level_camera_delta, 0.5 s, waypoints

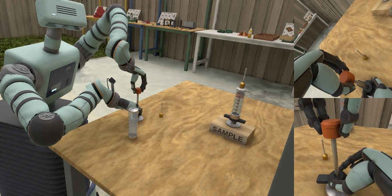R -22 439 870, 37 69 62, 86 0 -51, 13, tips 16 21 104, 16 56 106, 5 38 53. L -19 341 875, 0 100 0, -72 0 -69, 23, tips 13 -21 105, 20 -57 105, 5 -56 105. Base. Camera 480, 2 39 92, 100 -5 0

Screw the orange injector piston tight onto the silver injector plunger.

R500503501500500501487t499520493i500478491m500500500 L501501501500609501483t500486496i499506498m500507497 B500500500
